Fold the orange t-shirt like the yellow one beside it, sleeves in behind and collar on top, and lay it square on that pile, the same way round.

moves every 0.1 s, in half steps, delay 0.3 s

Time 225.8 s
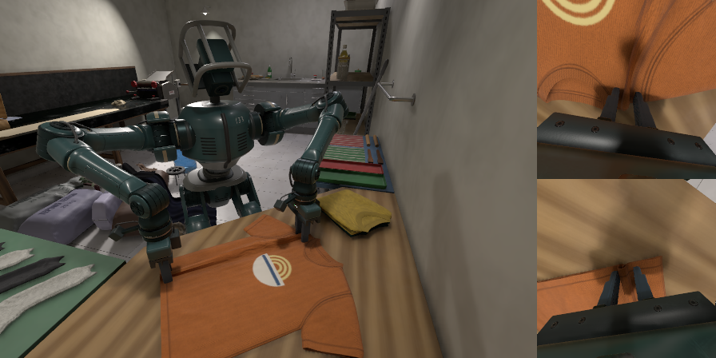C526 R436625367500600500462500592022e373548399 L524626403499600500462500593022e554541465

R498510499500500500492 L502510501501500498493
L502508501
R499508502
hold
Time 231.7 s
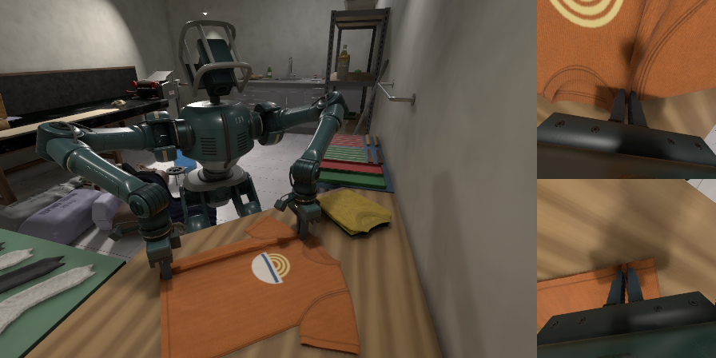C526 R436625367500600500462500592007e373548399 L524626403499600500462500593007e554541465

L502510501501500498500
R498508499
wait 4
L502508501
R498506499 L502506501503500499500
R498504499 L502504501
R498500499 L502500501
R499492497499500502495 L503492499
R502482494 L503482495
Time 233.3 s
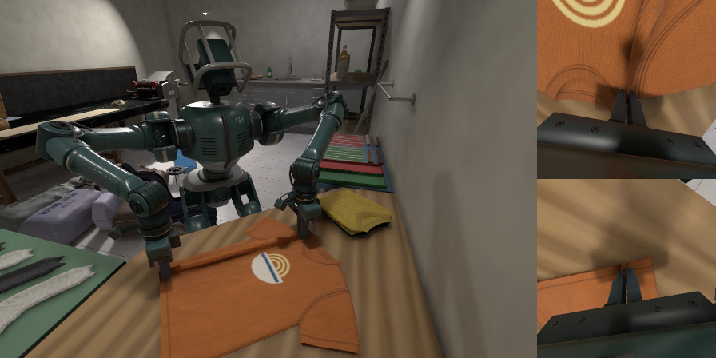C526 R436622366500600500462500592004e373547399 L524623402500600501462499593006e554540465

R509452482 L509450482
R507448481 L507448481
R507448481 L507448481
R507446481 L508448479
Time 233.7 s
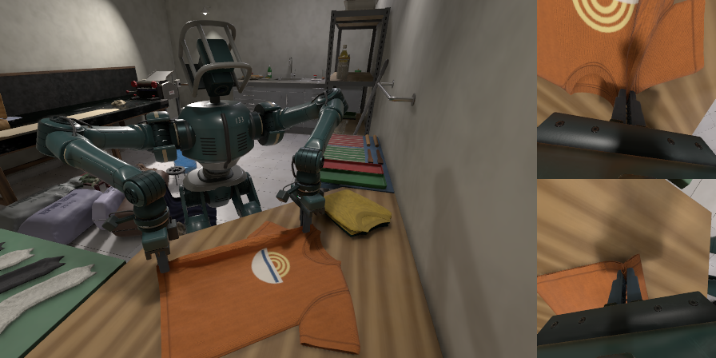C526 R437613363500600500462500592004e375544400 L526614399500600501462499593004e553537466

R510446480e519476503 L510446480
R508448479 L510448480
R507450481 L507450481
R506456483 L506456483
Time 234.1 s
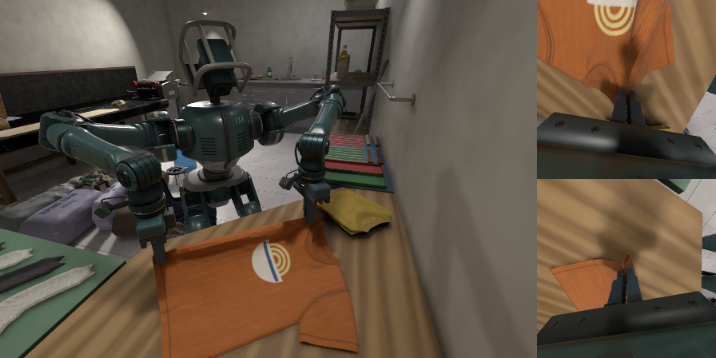C526 R439602359500600500462500592004e378540400 L527603395500600501462499593004e550534465

R508458484 L506460483
R507464485 L507464485
R506470487 L506470487e483488494
R504478490 L504476490
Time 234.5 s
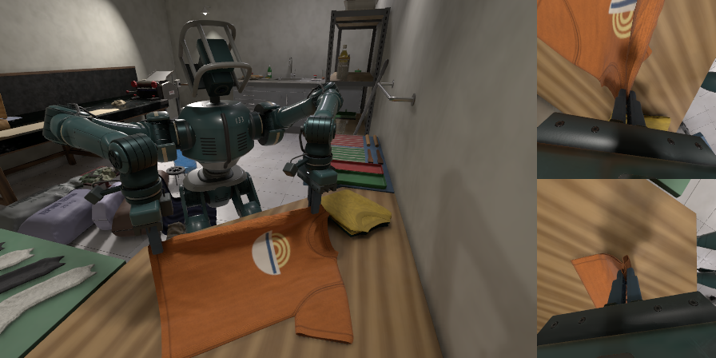C526 R440592355499600500462500592004e382537400 L529593391500600501463499593004e547533463

R504484493 L503484492
R503492495 L503492495
hold
hold
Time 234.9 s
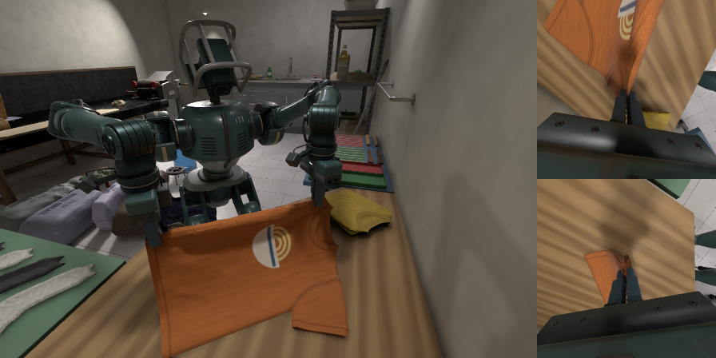C526 R442586352499600500462500592004e385535400 L530587388500600501463499593004e544531462

hold
L500500500
hold
hold
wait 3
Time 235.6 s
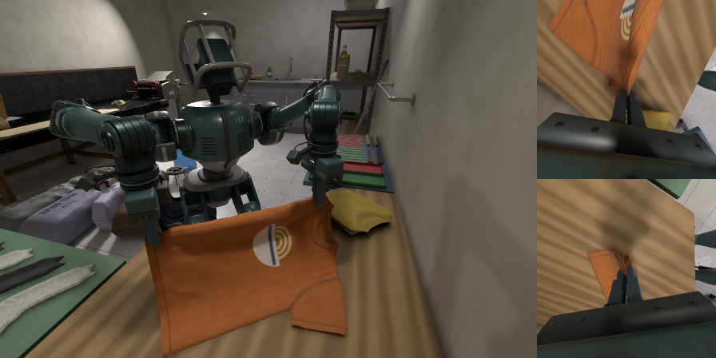C526 R442585352499600500462500592004e386535400 L530586388500600501463499593004e544531462

hold
R499502502501502498500 L499502502500498500500
R499506502 L499506502498498499500
R498512503 L500512504497498498500
R498518506498500499500 L498518506497500498500
R496522510496500500500 L496522510497500498500
R493522512494500498500 L495522511494500498500
R492520516493500496500 L494522517492500497500
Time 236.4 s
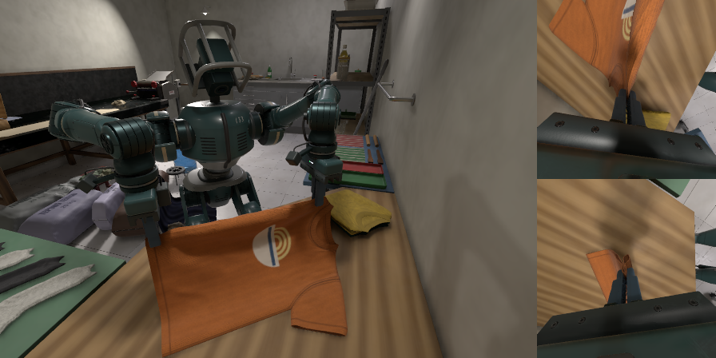C526 R442587352500600500463500593004e384536400 L530588388501600499462501592004e545531463

R492520521493500496500 L492522521492500497500
R490522524492500497500 L490520524492500497500
R486522529490500496500 L487522528492500497500
R487522532490500496500e459500517 L487522532490500496500
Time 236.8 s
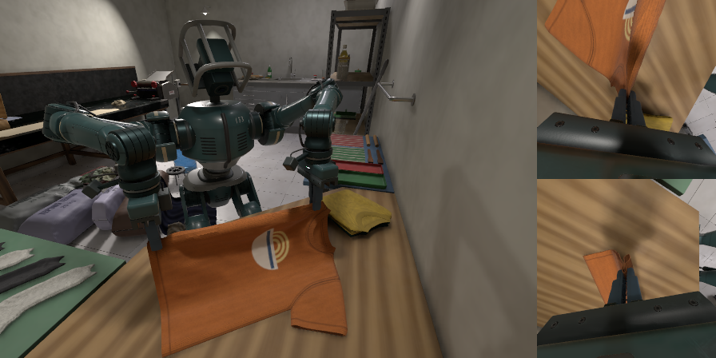C526 R441591355502600495463505593004e378537401 L529593391502600495462506592004e549530467

R486524534490500496500 L485524535490500496500
R486526534492500497500 L487528536492500497500
R485528535492500497500 L485530535493500496500
R483530534490500496500 L485530535492500495500
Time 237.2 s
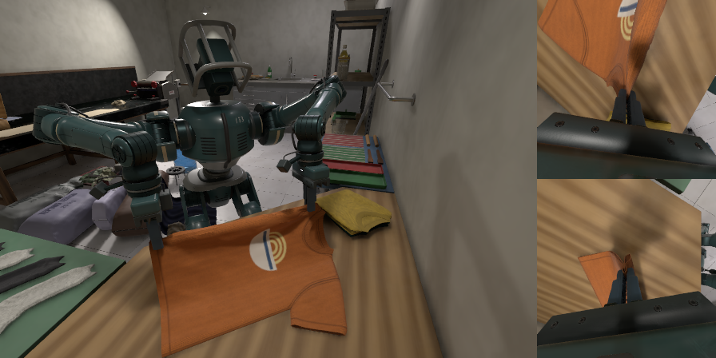C526 R438596362505599489463512592004e370538404 L526597397505599488462513592004e553528473

R483530534490500496500 L485530535490500496500e506486520
R485530535492500497500 L486530534490500496500
R487530532492500497500 L487530532492500497500
R490520520 L492520521
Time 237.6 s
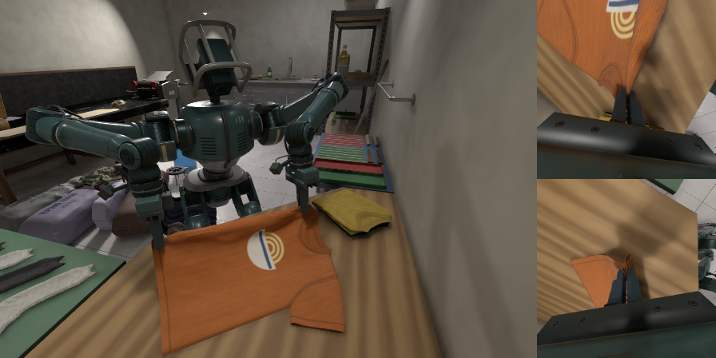C526 R435602369507598482463519591004e362541407 L523603405508598482463519591004e556526477

R496508507 L497506508
hold
hold
L500500500
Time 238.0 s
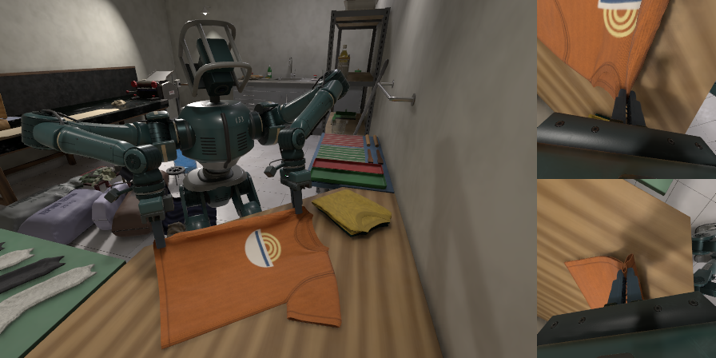C526 R433607375509597478463524590004e358543409 L521608410509597478463524590004e556525479

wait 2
R500500500498500499500
hold
R499502502 L499502502498500499500
R494512513496500500500 L494514513495500497500e507508504
R488524526492500497500 L490526527493502496500e515516507
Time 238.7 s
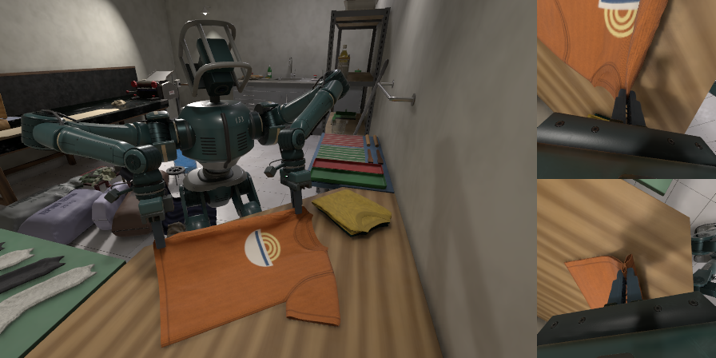C526 R433607375509597478463524590004e357543409 L521608410509597478463524590004e556525479

R487528532490500496500e468532513 L487530532490500496500e515512507
R487528532490500496500 L487528532490500496500e507504504
R487528532490500496500 L487528532490500496500e510510504
R487526532490500496500 L487526532490500496500e515520502
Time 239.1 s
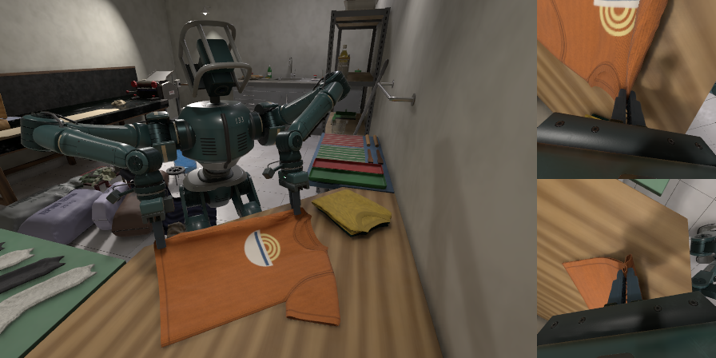C526 R431611378511596474464528589004e354547410 L520612414511596475464528589004e558527480

R485524531492500497500 L488522530490500496500e512518500
R486524529493500496500e473532516 L489522529492500495500
R488522526492500495500e476534516 L488520526493500496500
R490520524490500496500e480528513 L490520524492500497500
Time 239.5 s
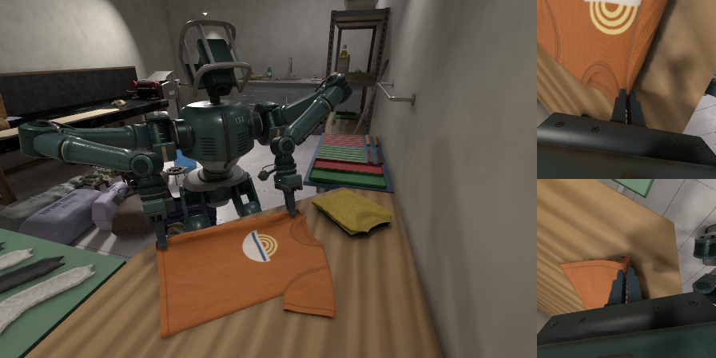C526 R429616385513594468464535587004e348552413 L517617421513594468464535587004e561530480

R492516521492500497500e486514510 L492516521492500497500
R491514518496500500500e489510510 L493514519
R493510512 L493510515498500499500
R496506510 L496506510
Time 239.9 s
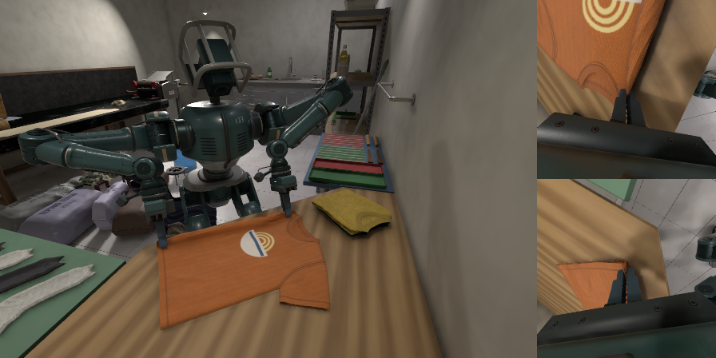C526 R427620390516591462466541584004e344557416 L515622426516591462465541584004e561531479

hold
hold
hold
hold
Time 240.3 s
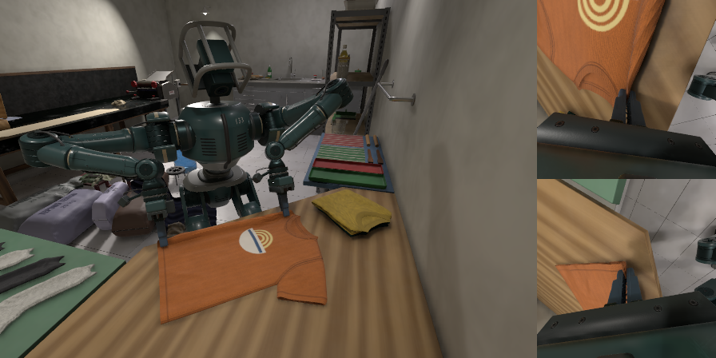C526 R425622393516591461466542584004e343558417 L513623429516591461466542584004e561532479

R499498502498500499510 L501500503500500500510
R498498503498500499518 L500498504500500500518
R498496503500500500500 L498496506
R499496502502500501507 L496494507500500500509
L496490507
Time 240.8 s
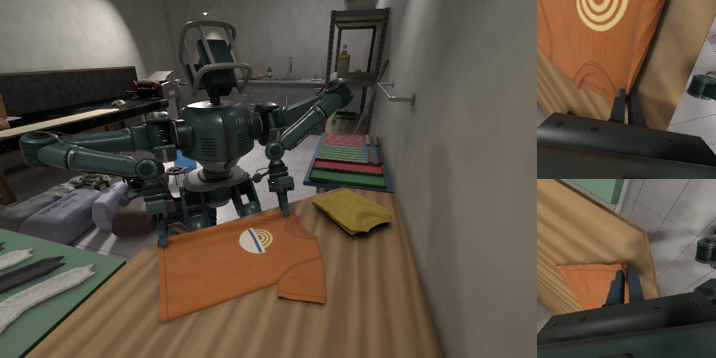C526 R425622393517590460466543584017e343559418 L513623429516591461466542584015e561532479

L496484510
hold
L499496502
hold
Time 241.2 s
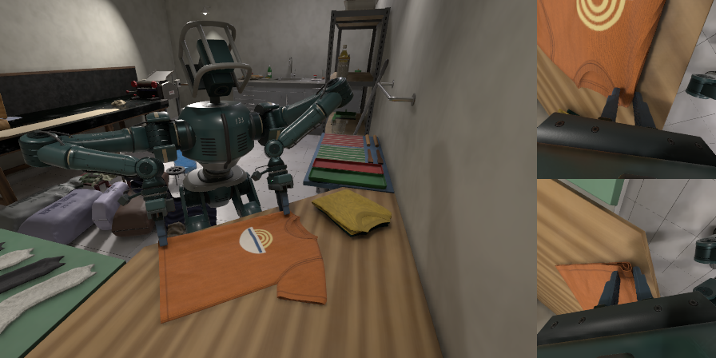C526 R425621394516591461466542584024e343558418 L513621431516591461466542584024e561530480

L500500500
R499498502500500500503 L502498501500500500503
R499494502505500503500 L501494503504500500500
R498486503511500505505 L498486503510500504504
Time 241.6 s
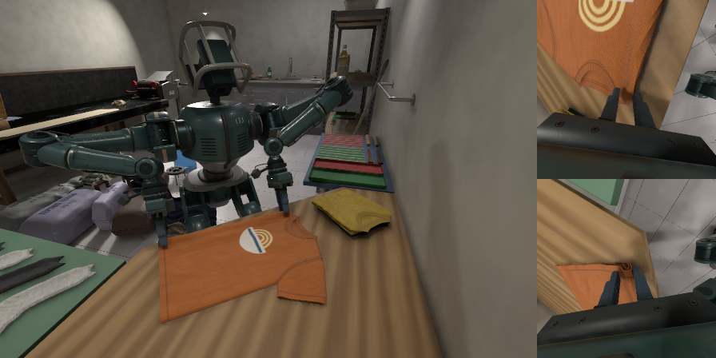C526 R425621394516591461466542584024e343558418 L513621431516591461466542584024e561530481

R500476504516500505500 L498478503515500507500
R500470504516500505504 L498472503516500508505e501482517
R502468501517500506500 L500468500517500506500
R502466497516500508504 L500466496517500506504
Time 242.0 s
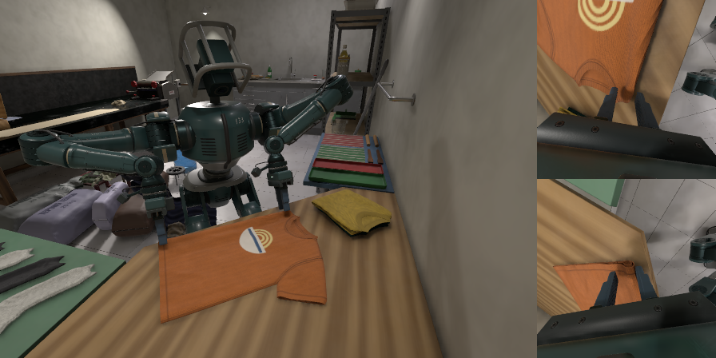C526 R425619394514593467465535587033e344557417 L512618432514593467465536586032e561529483

R504472490515500507500 L504474490515500507500
R508480484511500505504 L507482485513500506504
R510488476511500505500 L510486476511500505500
R515490469511500505504 L514490466511500505503
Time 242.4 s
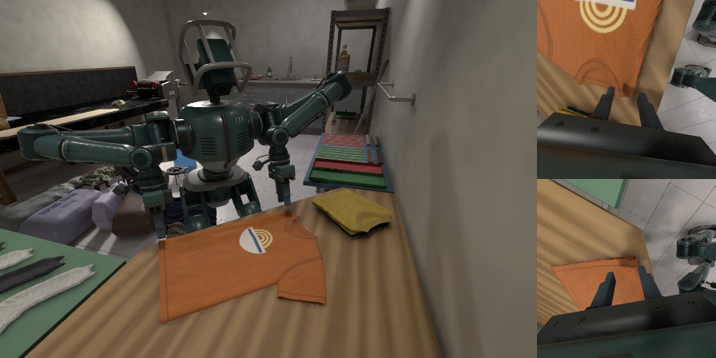C526 R425612394509597478463524590041e346552415 L513611431510597478463524590041e561526485

R519490458511500505500 L519494455511500505500
R522494450511500505503 L523498448511500505504
R526500441511500505500 L527502439510500504500
R529504435510500504500 L530506434510500504500
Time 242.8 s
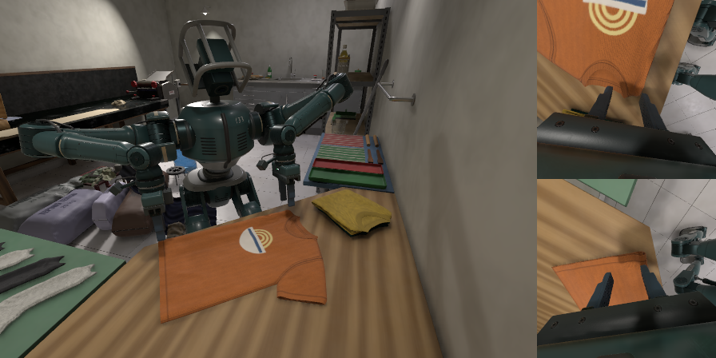C526 R428610387506599486462515591049e352549411 L515609424506599486463515592048e561529483

R531508432510500504500e558488468 L530510429511500505500e479524454
R531512432510500504500 L531514428511498505500
R529516435510500504500 L529520431510500504500
R527520439508500503500 L528522437508500503500
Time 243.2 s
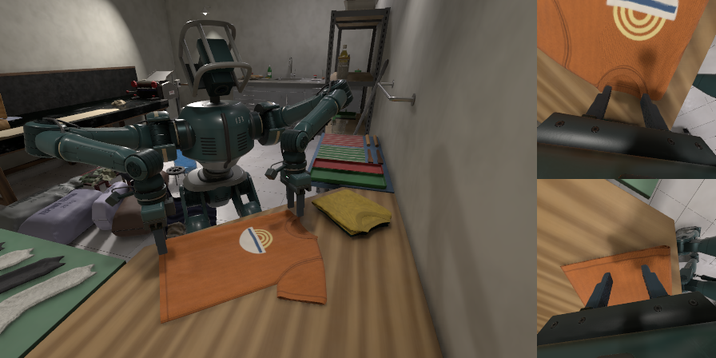C526 R434610374502600494462506592052e364547404 L521610411502600494462506592052e559534475

R522522446 L525524442
R520524453 L522524450
R517522461 L518522460
R515522469 L513520468
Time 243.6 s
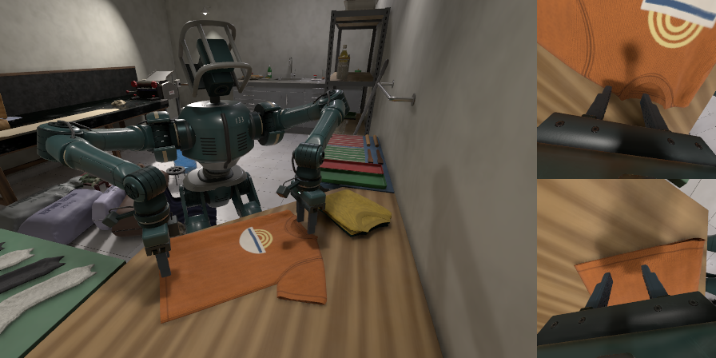C526 R439614361500600500462500593052e376548398 L527615397500600501462500592052e554541465

R506512483 L507512481
R502504494
R500498500500500500500
R500500500
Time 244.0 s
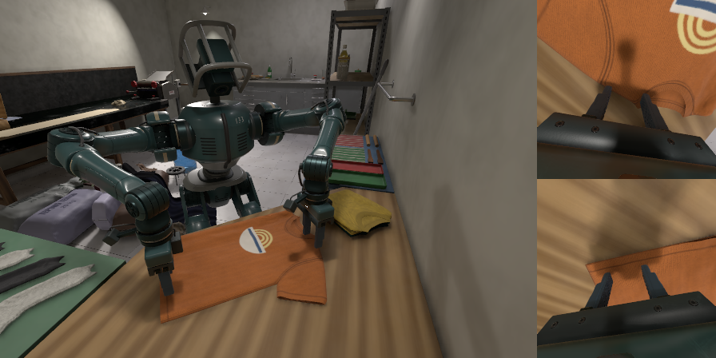C526 R442618355500600500462500593052e381551396 L530619390500600500462500592052e551546460

hold
L500502500
R499506502 L499508502
R499512502 L497514501
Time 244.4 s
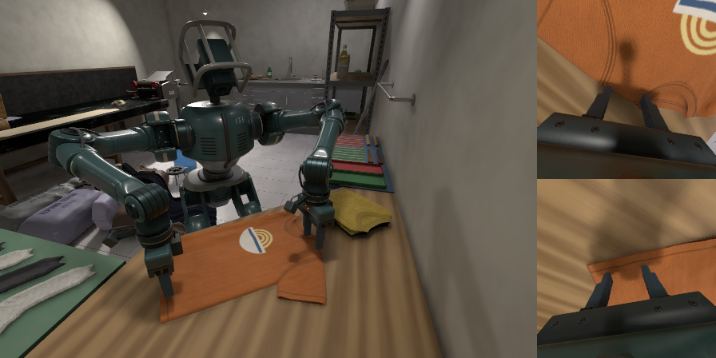C526 R442618354500600500462500593052e381551396 L530619390500600500462500592052e551546460

R497518501 L497518501
R496520502 L496520502
R496520502 L496522502
R499516502 L496518502
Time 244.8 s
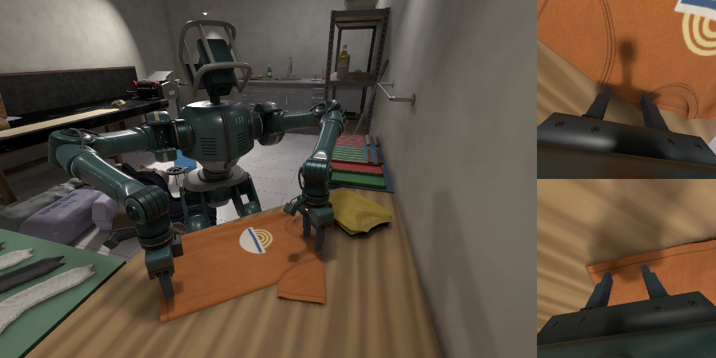C526 R442620355500600500462500592052e381552396 L529621390500600500462500592052e551547460

R500510500 L497510501
hold
hold
hold
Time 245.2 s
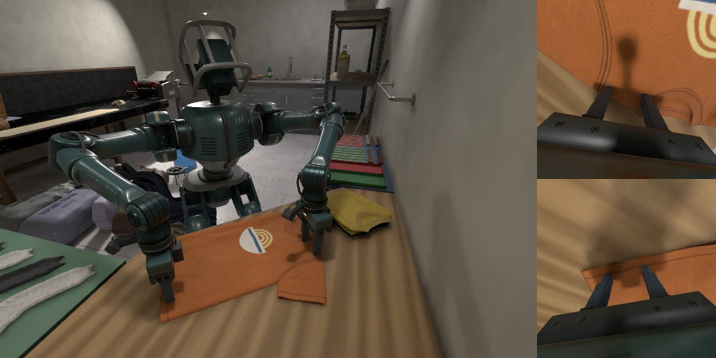C526 R441624355500600500462500593052e381553395 L528625391500600500462500592052e551548460

R500502500 L500502500
R500504500 L500504500
R500508500 L500506500
R500508500 L500508500
R499510502 L500510500
L500510500
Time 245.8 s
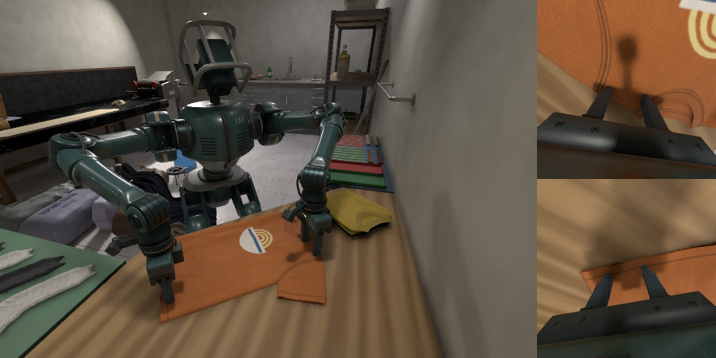C526 R441624355500600500462500593052e381553395 L529625391500600500462500592052e551549459

hold
R500510500
R500510500500500500493 L500510500500500500493
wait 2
L501508498
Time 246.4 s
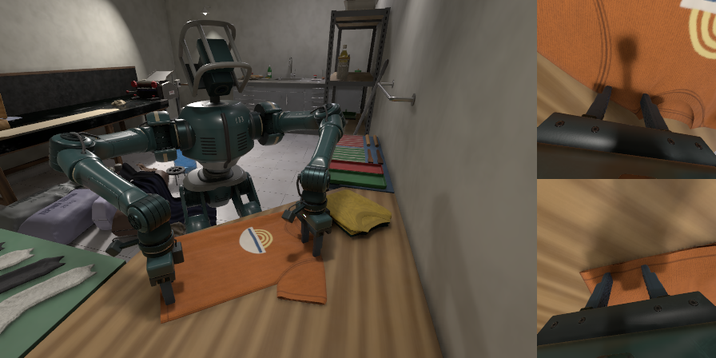C526 R441625355500600500462500593052e381554395 L529626391500600500462500592052e551549459

R498508499502500501493 L501508498500500500493
hold
hold
R500508500500500500500 L501510498
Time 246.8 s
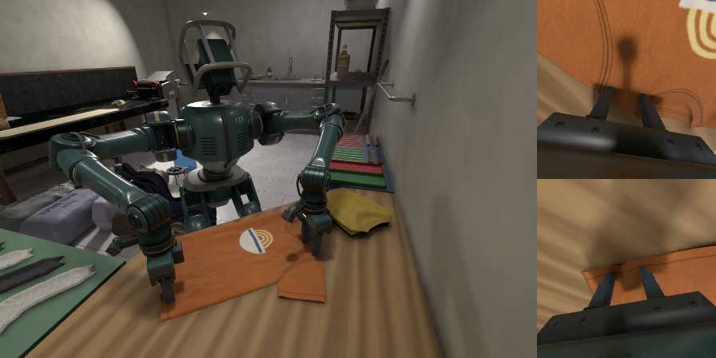C526 R441625355500600500462501593041e381554395 L528626391500600500462500592041e551549459

R500510500500500500493 L501510498498502499493
hold
L502510501500500500500
R498508499
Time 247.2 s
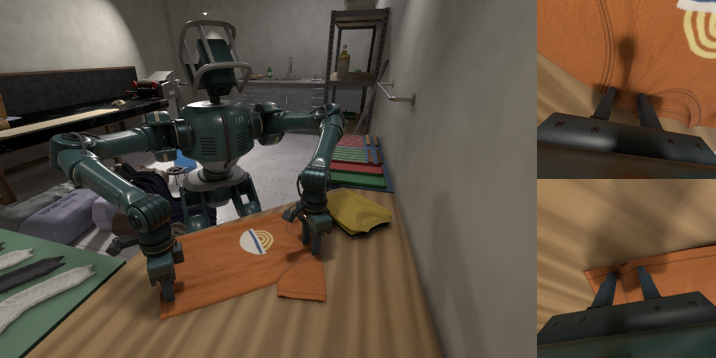C526 R441625355500600500462500592032e381554395 L528626391500600500462500592032e551549459

R498508499500500500493 L503510499500500500493
R498510499
hold
hold
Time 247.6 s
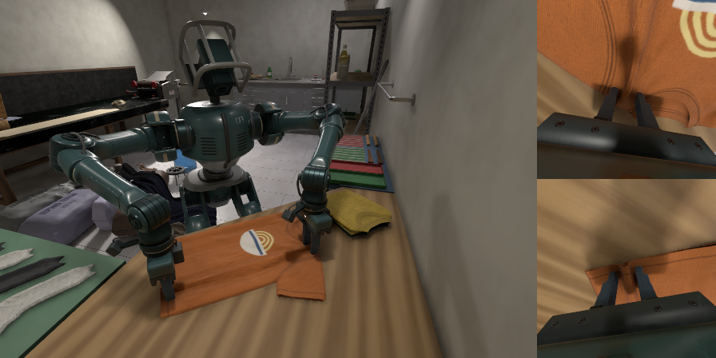C526 R441625355500600500462501592025e381554395 L528626391500600500462500593025e551549459

R498508499502500501493 L502508501501500498493
hold
R500510500 L501510498
hold
R500510500500500500493 L500510500500500500493
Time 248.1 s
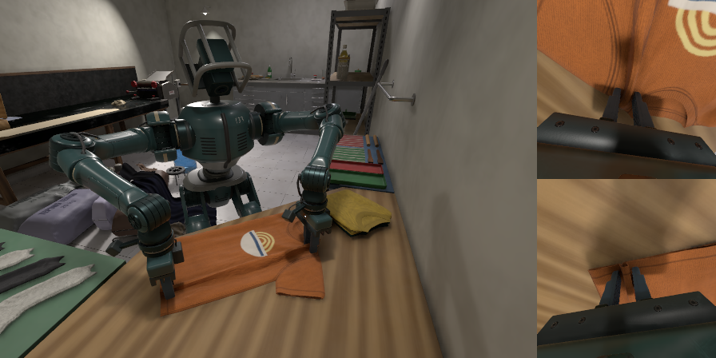C526 R441625355500600500462500592019e381554395 L528626391500600500462500593019e551549459

hold
hold
hold
R498508499502500501495 L502510501500500500495
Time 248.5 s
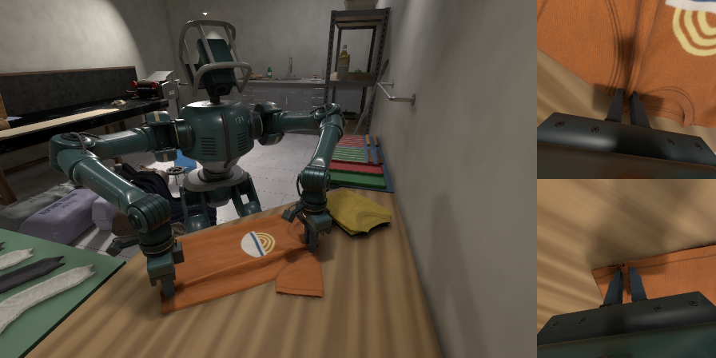C526 R441625355500600499462501592014e381554395 L528626391500600499462501592013e551549459

hold
R500510500 L503508499
R498510499500500500500
hold
L502510501
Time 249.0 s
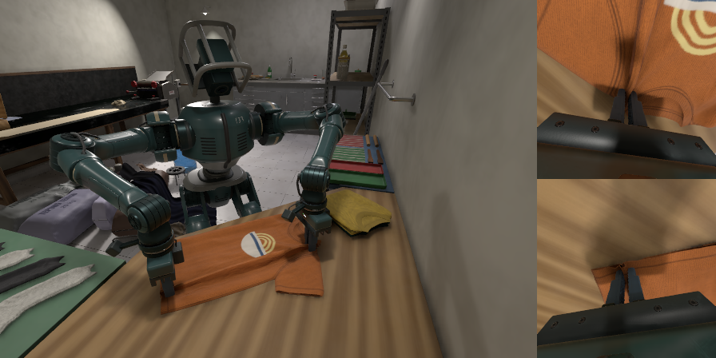C526 R441625355500600500462500592009e381554395 L528626391500600499462501593007e552549460

hold
hold
hold
hold
hold
hold
hold
hold
hold
hold
hold
R498508499
hold
R498510499
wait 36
R498508499 L502510501503500499500
R497506501 L502508501504500500500
R497502501 L502504501
R498496503502502501500 L501498503503500499500
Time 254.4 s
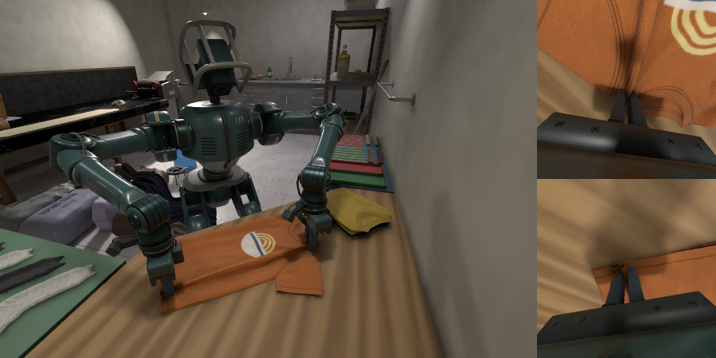C526 R441625355500600500462500592009e381554395 L528626391500600499462501593007e551549460

R497486505503502502500 L498486506503500499500
R496474510503500502500 L495476511504500500495
R493462515505498503495 L495464516506500502500
R492454521510500504500 L492456521508500503500
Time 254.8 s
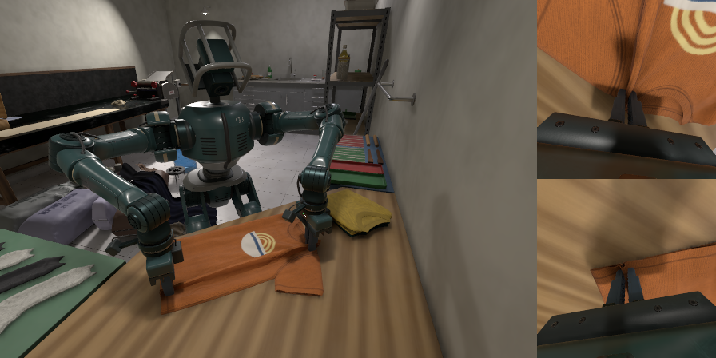C526 R441623356500600501463499593008e381553395 L528625391500600501462499592007e551549459

R491450525511500505500 L490450527511500505500
R489448529513500506500 L488448530513500506500
R486446534513500506500 L486446534513500506500
R485446535513500506500 L485446535513500506500
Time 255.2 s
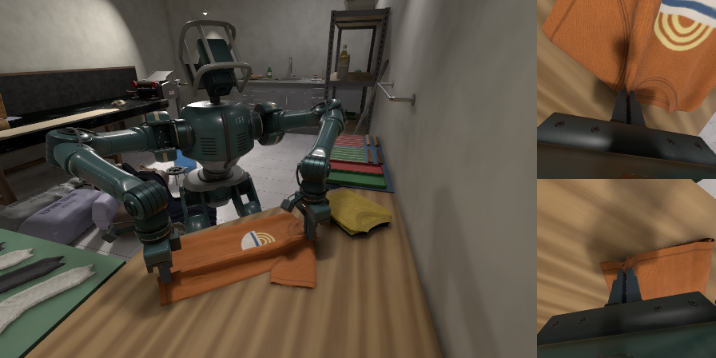C526 R439615359497600506462493592004e379550396 L527616395498600507462493592004e552544461

R483446539513500506500 L484446540515500507500
R483448541516500505500 L483448541515500507500
R482450543516500505500e488478511 L482452543514500504500
R483452546515500507500e488476511 L481452545514500504500e501472517
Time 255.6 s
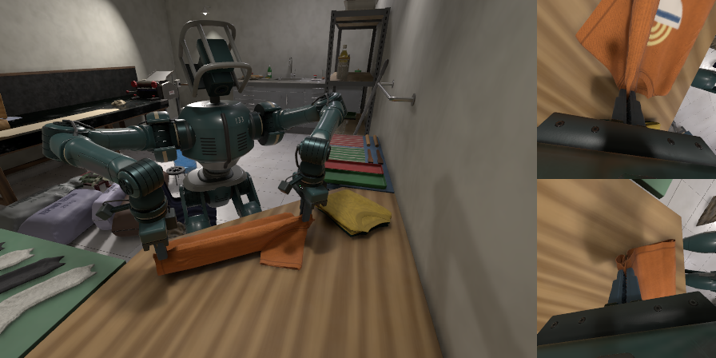C526 R436603367493599515463483591004e377546398 L524604403494598516463482591004e553540464

R482456548513500506500 L480456547515500507500
R480462547513500506500 L480462547515498507500
R479470548516500505500 L479470548515500507500
R481474549515500507500 L479476548513500506500
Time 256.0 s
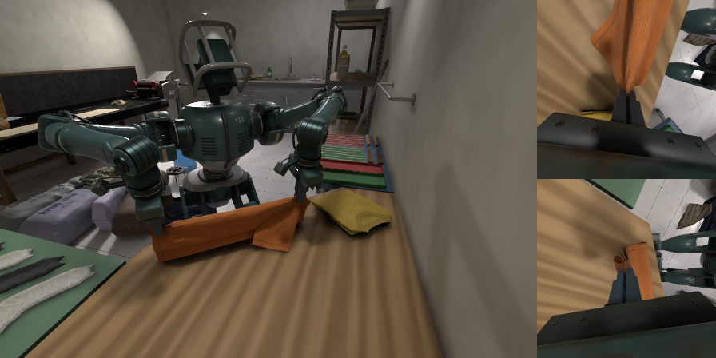C526 R432593376489596525464473589004e374542400 L520594412490596526464472589004e554535468

R480482547511500505500 L480484547511500505500
R481488545510500504500 L481490545511500505500
R482494543510500504500 L481494545510500504500
R484498540510500504500 L483498541510500504500e508492514
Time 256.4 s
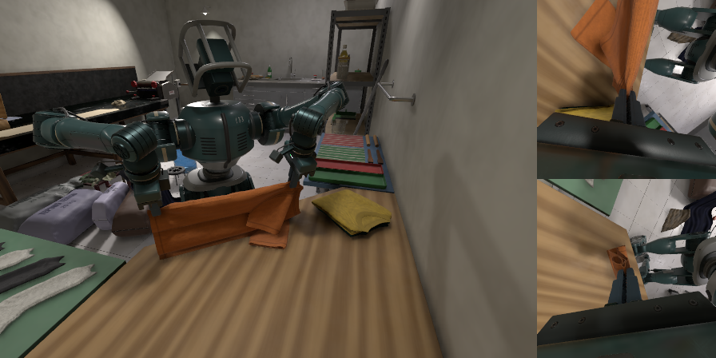C526 R428588386486593533465464586004e370541402 L516589422486593534465463586004e556533471

R486500534 L486500534
R488502526 L488500526
R493500519502500501500 L493500519
R495500511 L495500511
